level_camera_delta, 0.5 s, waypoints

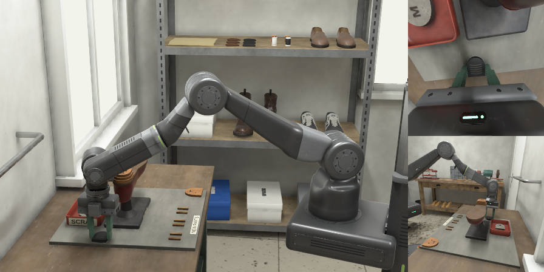R -302 787 1422, 0 100 0, 99 0 -13, 42. Camera 817, 0 32 95, 100 0 0

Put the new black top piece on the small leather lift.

R500416500500416500492
